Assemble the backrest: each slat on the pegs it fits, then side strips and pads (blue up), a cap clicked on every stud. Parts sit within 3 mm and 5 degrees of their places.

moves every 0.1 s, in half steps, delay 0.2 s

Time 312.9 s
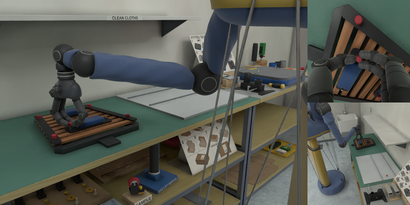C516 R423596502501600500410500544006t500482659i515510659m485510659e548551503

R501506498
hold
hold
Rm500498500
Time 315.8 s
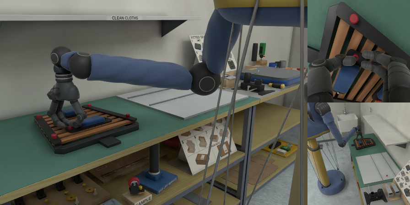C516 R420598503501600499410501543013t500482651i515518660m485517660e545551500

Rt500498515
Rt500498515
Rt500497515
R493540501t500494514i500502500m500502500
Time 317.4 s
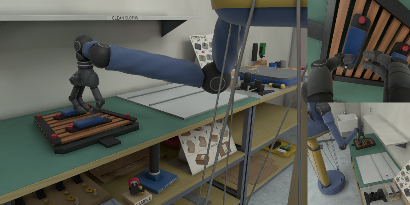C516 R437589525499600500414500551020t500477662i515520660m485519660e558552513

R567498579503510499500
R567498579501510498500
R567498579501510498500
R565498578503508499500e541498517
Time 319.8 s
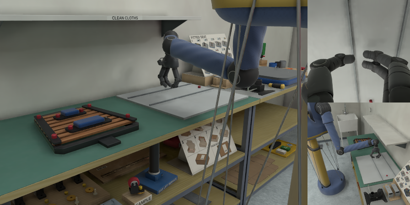C516 R524590633499600499443501582018t500479659i515520660m485519660e589550527

R567496579503510499500
R565496578503508499500e489480552
R565496578501508498500e489478557
R566494581501510498500e485476557
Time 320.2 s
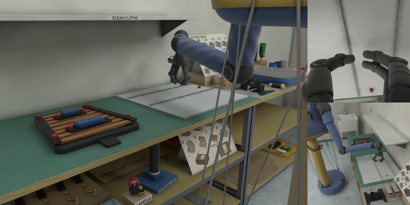C516 R539590651499600499448500586018t500479659i515520660m485519660e586548535

R567494579503510499500e483474556
R565494578503508499500
R565496578503508499500
R565496578503510499500
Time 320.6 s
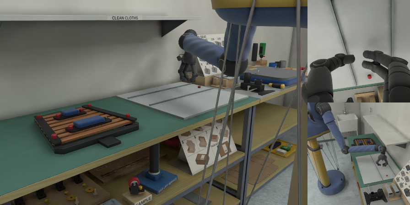C516 R554589670499600499455501589018t500479659i515520660m485519660e584543547

R561498574503508499500
R555502567503508499500
R545510551
R531520534503504497500
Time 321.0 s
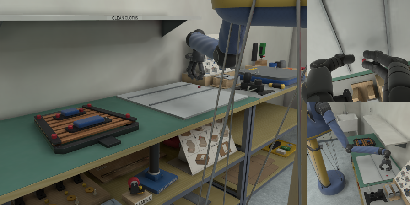C516 R567590687499600499460500592018t500479659i515520660m485519660e581536559

R517522516
R506516505
R502506501
R501500498
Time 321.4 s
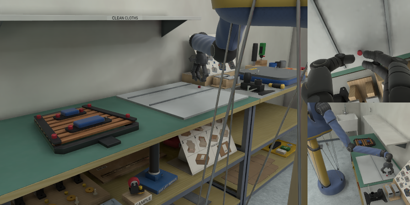C516 R573595694499600499463500593018t500479659i515520660m485519660e578531566

R501498498500500500500
hold
hold
hold
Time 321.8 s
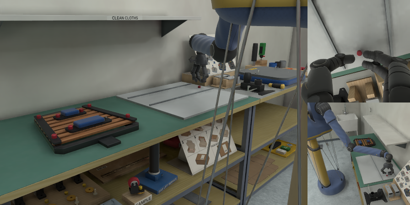C516 R573596694500600500463500593018t500479659i515520660m485519660e578531566

hold
hold
R501494498
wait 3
R502506496
R502518496
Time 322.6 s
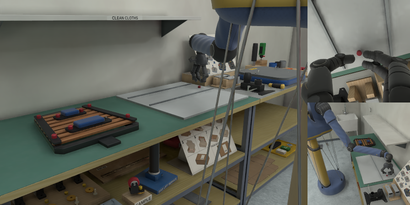C516 R573596694500600500463500593018t500479659i515520660m485519660e578531566

R502524496
R502522496
R502520496
R501518498
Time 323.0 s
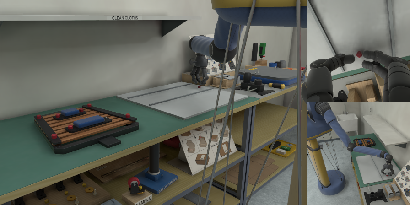C516 R573600694500600500463500593018t500479659i515520660m485519660e576531566

R499514497
R499510497
R502504496
hold
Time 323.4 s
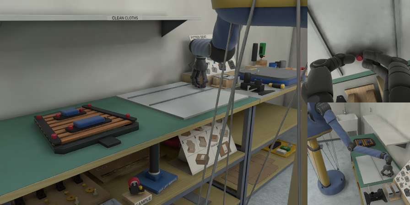C516 R573605694500600499463500593018t500479659i515520660m485519660e575531566

hold
hold
R501496498500502500500t500505500i500495500m500495500
hold
hold
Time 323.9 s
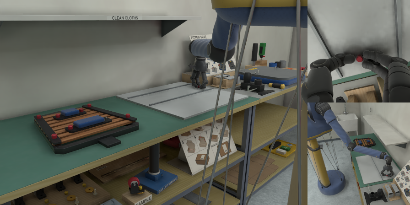C516 R573605694500600500463500593018t500479658i515520660m485519660e574531566

Rt500503500i500495500m500495500
Rt500498500i500495500m500495500
Ri500500501m500499500
Rt500501499i500500499
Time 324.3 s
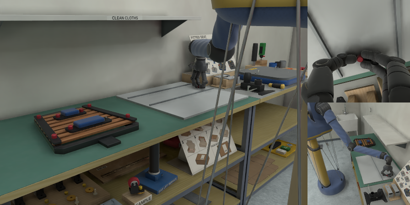C516 R573605694500600500464500593008t500484659i515515660m485515660e574531566

Rt500504498i500500499m500500499
hold
Rt500503499i500498499m500498499
R502492496
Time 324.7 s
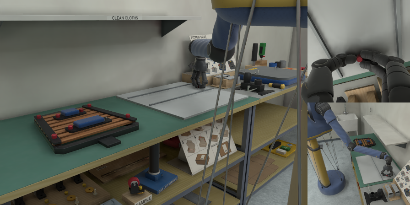C516 R573605694500600500464500593008t500483658i515514660m485513660e574531566

R502480496
R501464498
R498448495
R491438485
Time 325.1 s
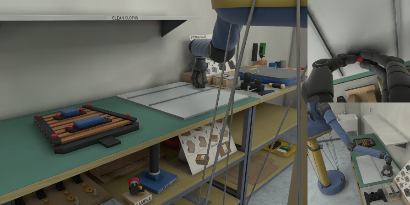C516 R573604694500600500464500593007t500484658i515513660m485513660e575531566

R479440464
R463452446
R451472429500500500500
R443488419
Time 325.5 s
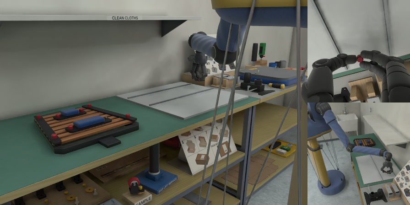C516 R570592691500600500464500593006t500484658i515513660m485513660e580533563

R439498412e511528452
R441498413e513524458
R441498413e511522457
R439500412
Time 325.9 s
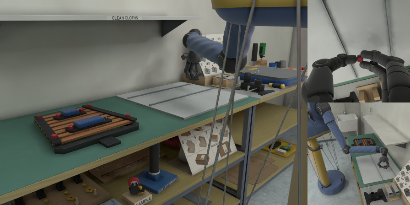C516 R558589674500600501464499593006t500484658i515513660m485513660e585541550

R439498412
R439498412
R440498415
R439498412
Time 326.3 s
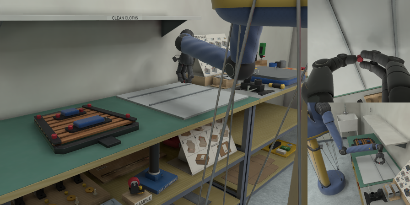C516 R545589655501600501464499593006t500484658i515513660m485513660e590546539

R439498412e509510471
R438498414e509508476
R438498414e505508476
R438498414e502508477
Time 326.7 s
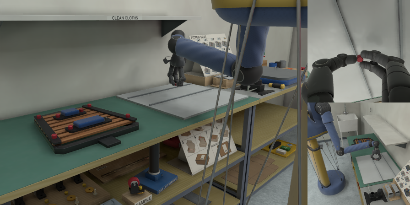C516 R529589634501600501464499593006t500484658i515513660m485513660e596549530

R439498412e503506479
R439498412e499506482
R438498414e496504485
R440498415e493504486
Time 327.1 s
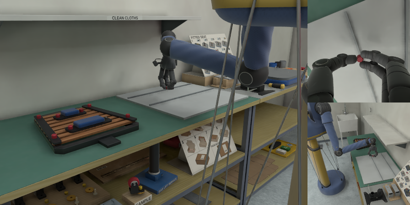C516 R517589617501600501464499593006t500484658i515513660m485513660e598550526

R440496415e492504490
R438498414e489506491
R438496414e484504492
R438496414e481504493
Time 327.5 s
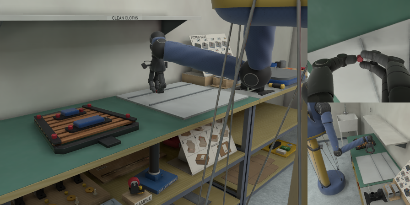C516 R504589599501600501464499593006t500484658i515513660m485513660e600550525

R438496414e478504494
R439498412e476504495
R438498414e471504496
R438496414e465506495
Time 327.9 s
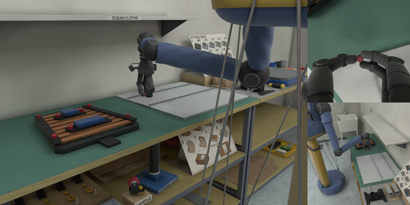C516 R490589580501600501464499593006t500484658i515513660m485513660e598550525

R436496413e461506493
R437498412e459504492
R436496413e456504491
R438496414e452506489
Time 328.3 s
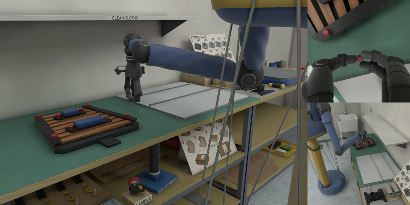C516 R477589561501600501464499593006t500484658i515513660m485513660e592551526

R443498419e453506487
R448500426e457504484
R457502441e461504480
R467506452e471506478
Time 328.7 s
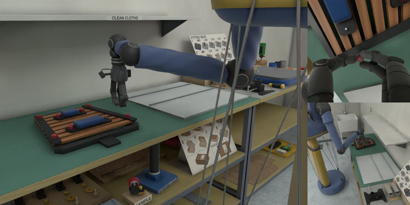C516 R463589543501600501464499593006t500484658i515513660m485513660e583551526

R479510468e480506477
R489512482e490506480
R497506492499498502500e495504482
Re498502490
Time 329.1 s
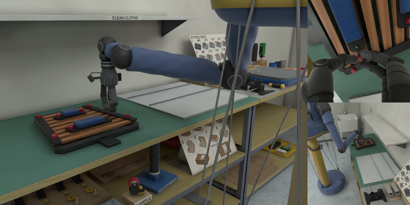C516 R456591533501600501464499593006t500484658i515513660m485513660e577551524

R501498498
hold
hold
hold
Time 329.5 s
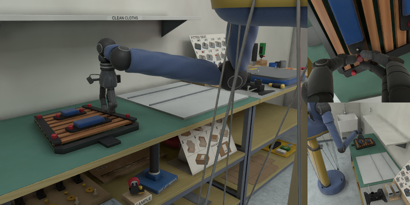C516 R455593532500600500463500593006t500484658i515513660m485513660e576552522

R495502491
R488506483500502500500
R487510481
R490512484
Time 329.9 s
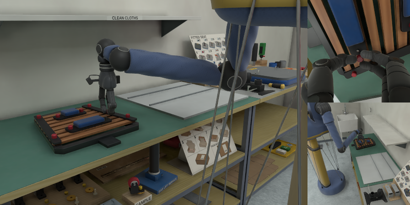C516 R454593531500600500463500593006t500484658i515513660m485513660e576552522

R493512490
R497510497
R503510499
R503512499
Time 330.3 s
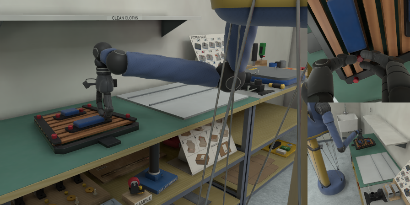C516 R452596528500600500464500593006t500484658i515513660m485513660e574552519

hold
hold
hold
hold
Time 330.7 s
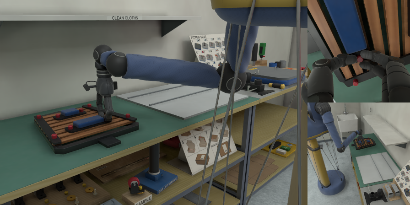C516 R452599528500600500464500593006t500484658i515513660m485513659e574553517

hold
hold
R502500496
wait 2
R501498498
hold
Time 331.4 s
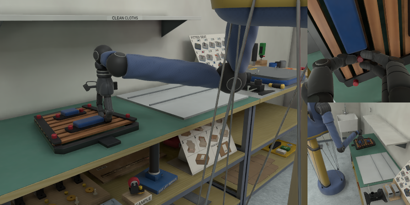C516 R452599528500600500464500593006t500484658i515513659m485513659e574553517

Rt500501500i500498499
Ri500499500m500499500
Rt500499500i500501500m500501500
Rt500498500i500503500m500502500
Rt500497500m500503500
hold
Rt500499500
Ri500501500m500502500
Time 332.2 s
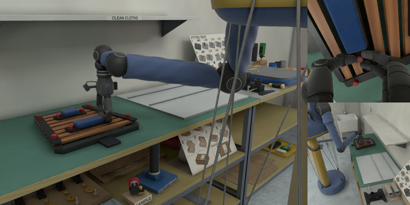C516 R452599528500600500464500593011t500482658i515516659m485515659e574553517

R501494498
R501484498
R501472498
R497470507
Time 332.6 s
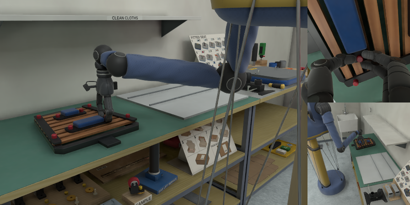C516 R452598528500600500464500593013t500481658i515517660m485517659e574553517

R493476515i500501500
R492494516m500501501
R495510511
R498518504
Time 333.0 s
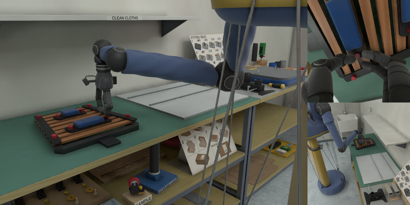C516 R451593531500600500464500593013t500481658i515517660m485517660e573552520

R500520500
R502526501t500499502
R502532501
R501536503t500499505
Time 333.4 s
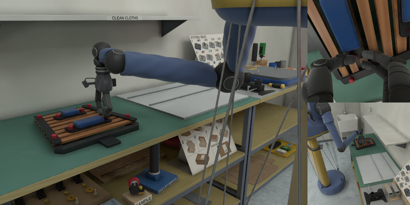C516 R450596531500600500464500593013t500482655i515518660m485518660e572553518

R500540504t500498508
R499538506t500497511
R498538508t500496513
Rt500495514
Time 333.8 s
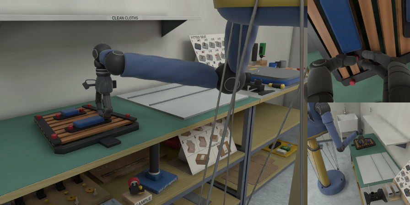C516 R451598531500600499463501593012t500483650i515518660m485518660e571553515

Rt500494515
Rt500493516
R498538508504500500500t500493517
R498540508t500492517
Rt500491517
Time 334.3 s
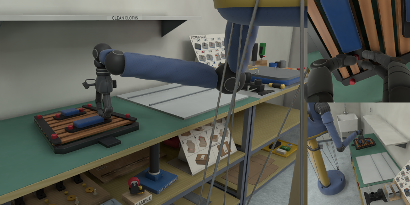C516 R451597531500600498463501593012t500483652i515518660m485518660e571553515

R499542506t500483516i500507501m500507500
R499530506t500471516i500515501m500515500e505502503
R499514506t500462517i500521509m500522509
R502494501t500456516m500517508
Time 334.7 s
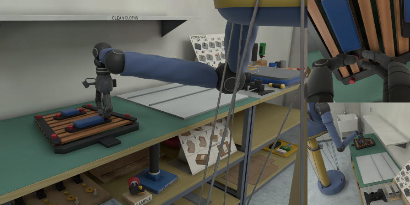C516 R450597531500600498463502593013t500483655i515519660m485519660e571553515

R504472491t500457513i500510507m500510507
R508456488t500461507i500504502m500503502
R509440495t500499498
R529454509t500518496
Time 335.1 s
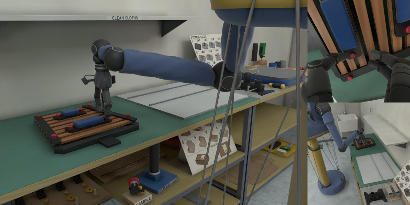C516 R450593533501600499463501593071t500446672i515539669m485539668e571552521

R553476524t500523495
R574490536e565498512
R586496542e575496508
R593500543e581496502
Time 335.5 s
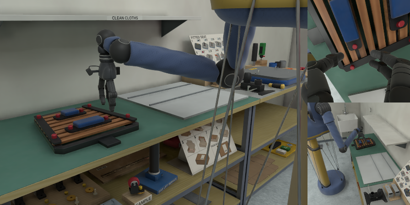C516 R456584535500600500463500593067t500451669i515540669m485540669e576550527

R592500544e580496499
R586498542e573494499
R578498536e563494496
R564500529e553494496
